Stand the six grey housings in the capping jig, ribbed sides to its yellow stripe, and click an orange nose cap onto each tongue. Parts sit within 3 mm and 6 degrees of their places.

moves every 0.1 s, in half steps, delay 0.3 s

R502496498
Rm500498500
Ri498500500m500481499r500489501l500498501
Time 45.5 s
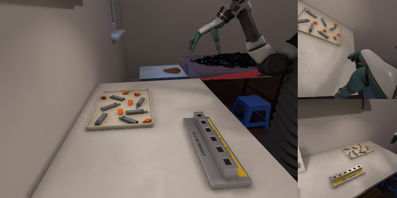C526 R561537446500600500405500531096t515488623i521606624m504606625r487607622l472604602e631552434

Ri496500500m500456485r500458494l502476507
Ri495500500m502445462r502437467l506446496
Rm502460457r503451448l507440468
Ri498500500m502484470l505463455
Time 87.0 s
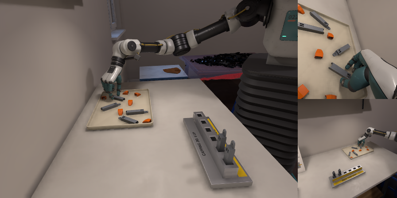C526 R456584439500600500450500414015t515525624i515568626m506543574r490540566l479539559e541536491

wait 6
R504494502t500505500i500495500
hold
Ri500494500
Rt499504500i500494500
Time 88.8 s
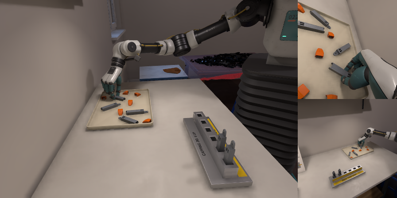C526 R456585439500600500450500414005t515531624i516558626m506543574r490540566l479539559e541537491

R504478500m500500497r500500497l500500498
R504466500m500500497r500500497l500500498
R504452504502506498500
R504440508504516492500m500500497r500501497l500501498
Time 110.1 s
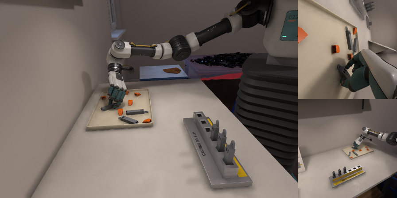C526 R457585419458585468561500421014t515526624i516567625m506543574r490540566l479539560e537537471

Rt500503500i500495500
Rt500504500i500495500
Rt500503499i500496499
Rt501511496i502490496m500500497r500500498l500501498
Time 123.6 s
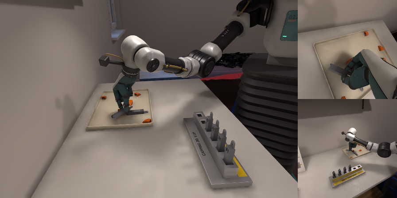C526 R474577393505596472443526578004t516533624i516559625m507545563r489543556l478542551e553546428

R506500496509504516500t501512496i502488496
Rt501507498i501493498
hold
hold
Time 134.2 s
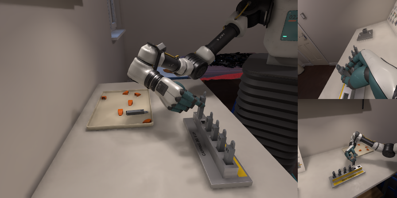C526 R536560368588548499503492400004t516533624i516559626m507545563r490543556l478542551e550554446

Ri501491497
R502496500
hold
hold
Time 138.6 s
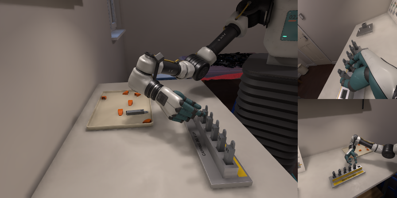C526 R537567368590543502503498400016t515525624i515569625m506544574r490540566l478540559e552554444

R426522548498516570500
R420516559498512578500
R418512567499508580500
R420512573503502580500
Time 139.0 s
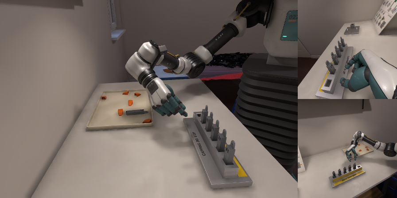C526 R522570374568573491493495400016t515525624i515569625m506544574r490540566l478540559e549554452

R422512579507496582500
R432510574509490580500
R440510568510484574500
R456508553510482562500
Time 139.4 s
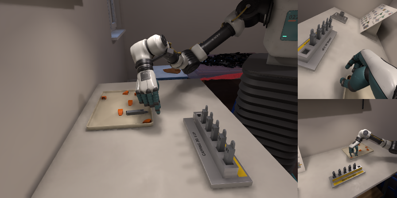C526 R503574388517598489493490401016t515525624i515569625m506544574r490540566l478540559e548554469

R469502539509484546500
R483500525507490530500
R492498512505494518500
R498498506
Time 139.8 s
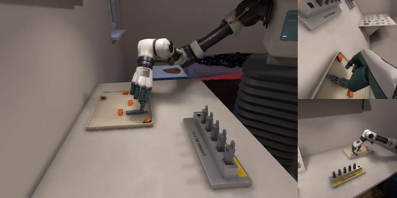C526 R489576401470595494507496400016t515525624i515569625m506544574r490540566l478540559e549551485

R502496502
hold
hold
hold
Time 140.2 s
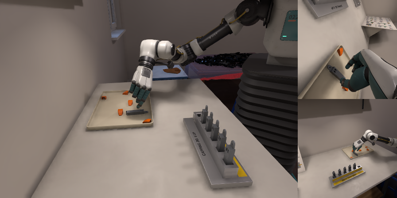C526 R487576403459591495512500401016t515525624i515569625m506544574r490540566l478540559e549550490

R502504500
R502512500
R504522500
R504526500
R502526500
R502524500
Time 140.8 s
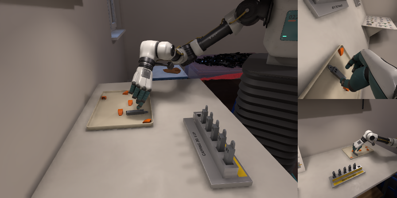C526 R487577403460591495511500401016t515525624i515569625m506544574r490540566l478540559e550551489

R504516500
R504508500
hold
hold
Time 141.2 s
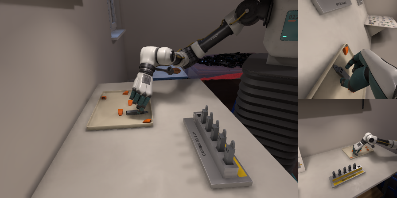C526 R487584403460591495511500401016t515525624i515569625m506544574r490540566l478540559e552554488

Rt500505500i500495500
hold
Rt500505500i500495500
Rt500504500i500494500
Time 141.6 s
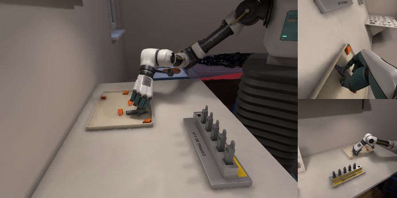C526 R487585403460591495511500401016t515525624i515569625m506544574r490540566l478540559e553554488

Rt500504500i501494500
Rt500504500i501493500
Rt500500499i501496500
Rt500507498i501491497m500500499r500500499l501500499
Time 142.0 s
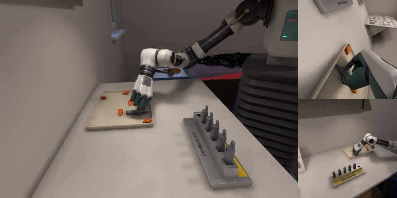C526 R487585403460591495511500401007t515531624i515563626m506544574r490540566l478540559e553554488

Rt501515495i502484494m500500497r500500497l501500498
Rt502521493i503480492l501500497
Rt502519494i503483494m500500497r500500497
R502492502t502520493i503482492m500500497r500500497l500500498
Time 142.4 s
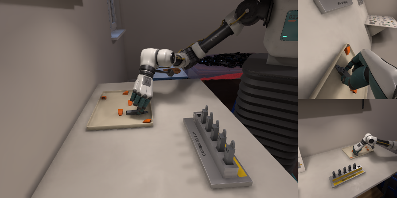C526 R487585403460591495511500401005t515531624i516560626m506544574r490540566l479540559e553554488

R502486502t502517494i503483493m500500497r500500497l500500498
R502474500t502515495i503485494m500500497r500500497l500500498
R504464498500500498500t502509497i502491497m500500497r500500497l500501498
R512454494498500492500t501508498i501492498m500500497l500501498
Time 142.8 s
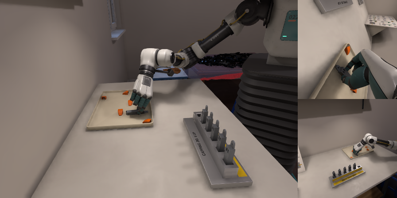C526 R487585403460591495511500401003t515533624i516559625m506544570r490540562l479540556e553554488

R524448487495502482500m500500497r500501498l500501498
R543450473493506464500m500500497r500501498l500501498
R563452460490508446500i501491497m500500497
R578454447490506432500
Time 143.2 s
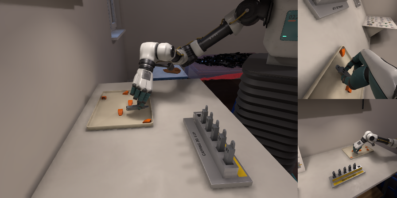C526 R488578402463593495511499401004t515532624i516560626m506544566r490540559l478541553e550551489

R584452445490502426500t502510497m500501499r500501499
R588452445492498422500t501509497i501492497
R588452449496494422500t502511497i502490497r500502499
R585462453500492422500t501513496i502487495
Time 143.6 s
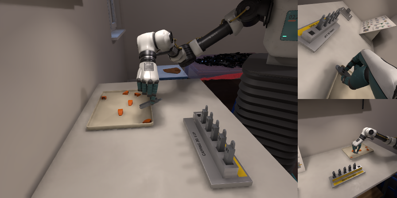C526 R503569394501599490504490401005t515532624i516559626m507544563r490541557l478541551e547549483

R579474459504490424500t502515496i503485495
R575492468510492424500t501512497i502487496r499501500
R569506474514492428500t501508498i501492498
R557514482514492440500i501491497
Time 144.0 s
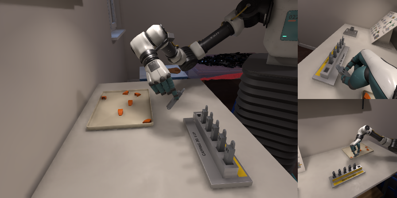C526 R522560384554584489501486401004t515533624i516559625m507545563r490543556l478542551e545550469

R542514489513494456500
R528510493509498472500
R516506497506498486500
R508500500502500494500
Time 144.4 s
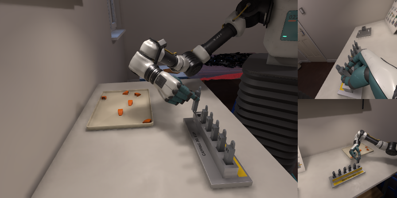C526 R536561379587550500503495400005t515532624i516560626m507545563r490543556l478542551e548554459

hold
hold
R502502500
R502506500500502502500
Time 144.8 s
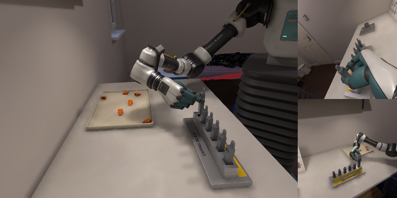C526 R539562379591541502503498400005t515532624i516560626m507545563r490543556l478542551e550556457

R502512500502502502500
R502514500
R502520500
R502526500500502500500
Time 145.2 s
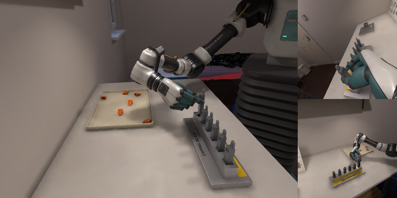C526 R539563378591541501502498400005t515532624i516560626m507545563r490543556l478542551e550556457

R504528502
R504528502
R504520500
R502510500
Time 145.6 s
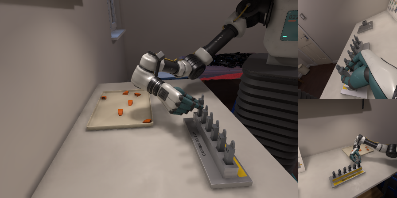C526 R538568378591541501501499400005t516532624i516560626m507545563r490543556l478542551e551557457

hold
R502498500
Rt501511497i501490497
Rt501510497i501491497
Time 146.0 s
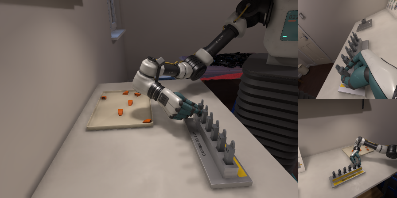C526 R538572378591541501501499400005t516532624i516559625m507545563r490543556l478542551e553558456

Rt501512496i501489496
Rt501506498i501495498
Rt500500501i501500500
Rt500498500i500502500
Rt500496500i500504500
Ri499504500
Rt500498500m500500501r500499501l500500501
Rt499500500i499502500m500498504r500498503
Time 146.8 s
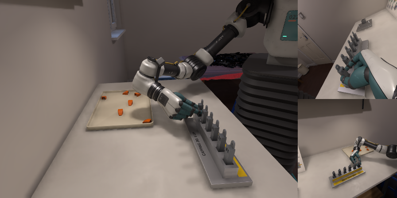C526 R538573378591541501501499400007t516531625i516560625m507545563r490543556l478542551e553558456

Rm500497505r501497504l501498505
Rm500499504r500499506l501499503
Rm500500503l501497504
Rm500500503r500499503l501498503
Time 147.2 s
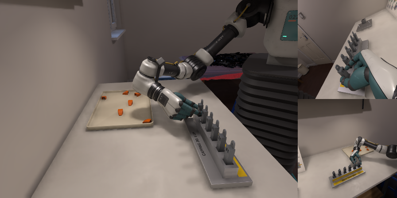C526 R539573378591541501501499400012t516528624i515565625m507545564r490542557l478542552e553558456

Rr500500502
Rm500500502r500500502
Rt500497500i500503500m500500502r500500502l500501501
R502492500m500500502
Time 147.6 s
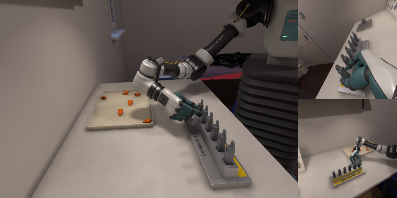C526 R538573378591541501501499400011t516528624i515566625m507543570r490540564l479538557e553558456

R500486500m500500502r500500501l500501501
R498474502m500500502
R494464502t500499500m499501502l500500501
R486456502502500502500
R478452505506504504500m500501501
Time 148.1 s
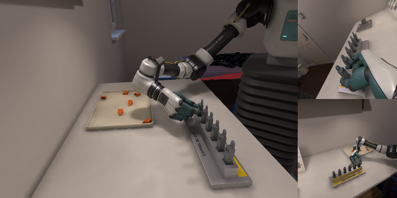C526 R538572378591541501501499400015t515525624i515568625m507543572r490540566l479539559e552558456

R456466513516512507500
R433486524528522513500
R409506535537532517500
R397518545543538521500
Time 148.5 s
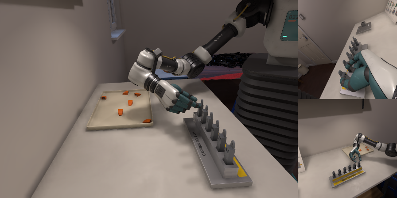C526 R535564379591542501500501400016t515525624i515569625m506543574r490540566l479539560e549555456

R390524556547542523500
R386524564547546523500
R386520570545548523500
R388518576545550525500
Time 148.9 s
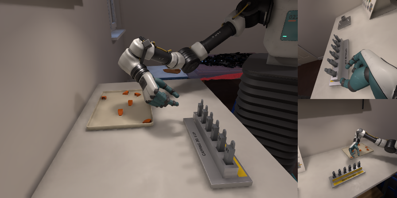C526 R517565385585553494479523405016t515525624i515569625m507544574r490540566l479539560e544549459

R390512580543550525500
R395508583539550525500
R397506589539550529500
R403504591537550531500
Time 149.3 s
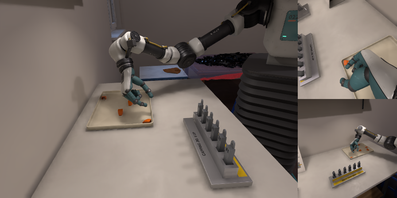C526 R492571398572568487445545430016t515525624i515569625m507544574r490540566l479539560e540543460

R407502593535546533500
R413502593533542533500
R425500584531536531500
R442498572527528527500
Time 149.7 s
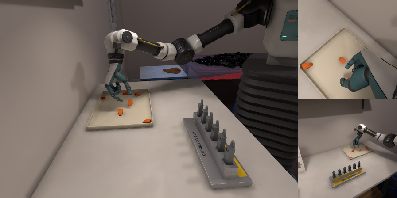C526 R469573416552584485417546467016t515525624i515569625m507544574r490540566l479539560e538539461

R460496553521518521500
R475496539515510516500
R487496522508506510500
R494496512506504506500
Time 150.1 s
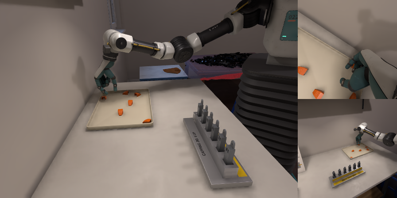C526 R452574434531595492405531499016t515525624i515569625m507544574r490540566l479539560e537537460

R500496504
R504496502
R504496502
hold
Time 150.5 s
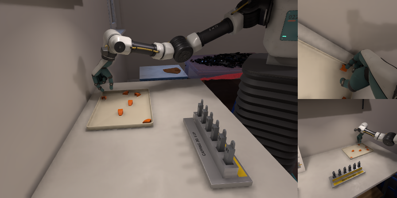C526 R447574439523597498403523507016t515525624i515569625m507544574r490540566l479539560e537536460

hold
hold
hold
R506496500
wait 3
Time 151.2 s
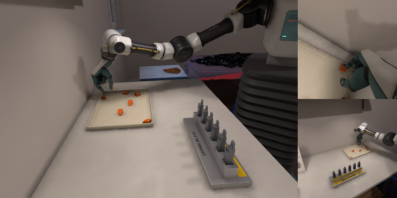C526 R447574440523597499403523507016t515525624i515569625m507544574r490540566l479539560e537536460

R504504502
R504512502500500502500
R504522502498498502500
R502524502
R502518502
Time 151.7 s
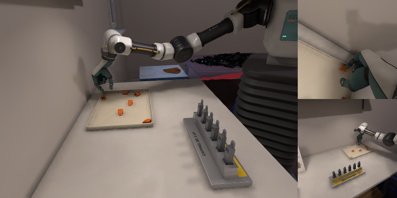C526 R447575440523597499403523507016t515525624i515569625m507544574r490540566l479539560e537537460

R504510500
R510500498
R516498497
R522498495
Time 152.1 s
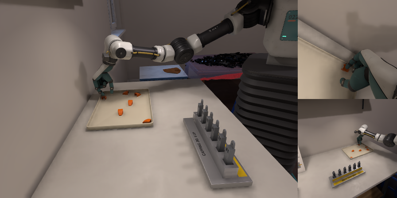C526 R447580440522598498403522506016t515525624i515569625m507544574r490540566l479539560e538538461

R528498493
R532498491
R532498491i500501500
R528498493
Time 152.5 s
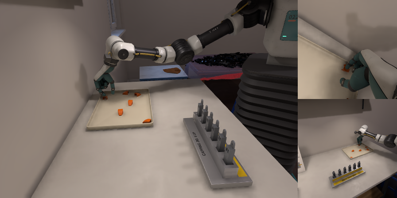C526 R449580439521598498403522506016t515525624i515568625m507544574r490540566l479539560e539541463

R520498495i499501500
R512494500
R506488500
R504480500
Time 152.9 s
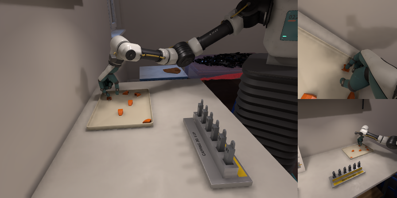C526 R454580437521598498402521506016t515525624i515568625m507544574r490540566l479539560e541545468

R504476500
R504482500
hold
hold
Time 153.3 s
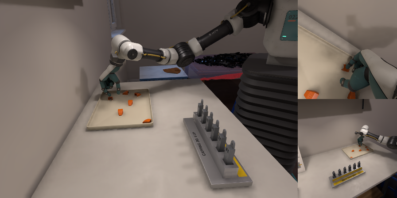C526 R455580437522598498403522506017t515525624i515569625m507544574r490540566l479539560e541545469

hold
R502490502
R502482504498500502500
R492478510490500512500
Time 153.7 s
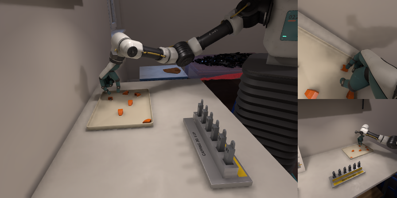C526 R455577437522598498403522506017t515525624i515569625m507544574r490540566l479539560e541544469

R487480516481500523500
R485490517471498527500
R490504508467494527500
R496510502473494521500i501500500
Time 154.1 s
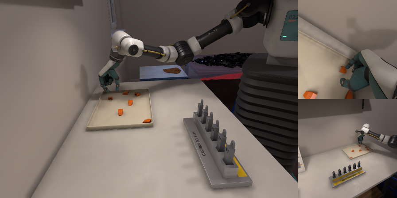C526 R454575438517598494402517505017t515525624i515569625m507544574r490540566l479539560e541544472

R500506498482496513500
R502500498490498506500
hold
hold
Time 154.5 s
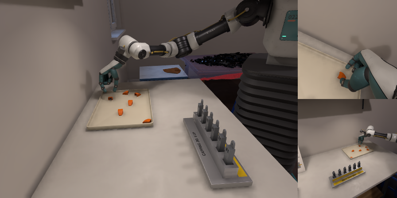C526 R451576439501597475400501500017t515525624i515569625m507544574r490540566l479539560e544540493

hold
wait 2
R502502500
R502510500
R504520500500502500500
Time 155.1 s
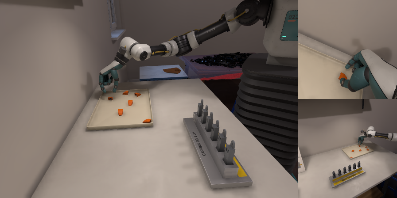C526 R451576438500596472400500499017t515525624i516569625m507544574r490540566l479539560e545538496

R504526502
R504528502
R502522502
R502514500
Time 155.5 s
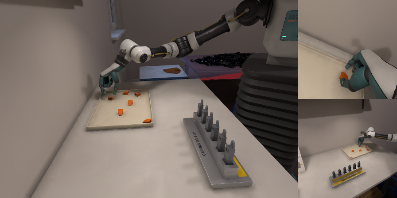C526 R451580438500596472400500500017t515525624i516569625m507544574r490540566l479539560e545540495

R502506500
hold
hold
Rt500505500i500496500
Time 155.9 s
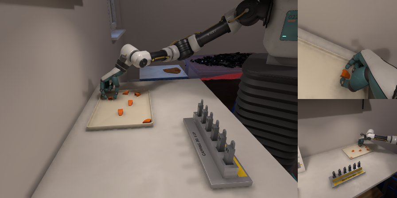C526 R450585438500596472400500500017t515525624i516569625m507544574r490540566l479539560e546543493

hold
Rt500505500i500496500
Rt500505500i500496500
Ri500496500
Rt499505500i500495500
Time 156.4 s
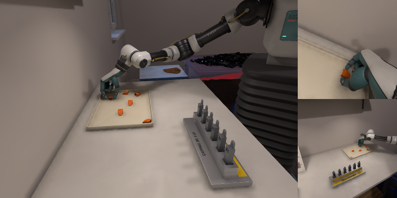C526 R451585438500596472400500500012t516528625i516566625m507544574r490540566l479539560e546544493

Rt500512496i501489496m500500499r500500499l500500499
Rt502524491i504477491m500500497r500500497l501500497
Rt504533485i506469485
R504490502t503525490i504476490m500500497r500500497l501501497
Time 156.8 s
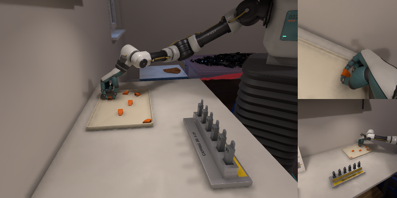C526 R451585438500596472400500500008t516531625i516564626m507544574r490540566l479539560e546544493

R504484500t502516494i501484494m500500497r500500497l501501497
R504470500t502513496i499486495m500500497r500500497
R502462500500504500500t505512496m500500497r500500497l500500498
R498456500496520498500m500500497r500500497l500500498
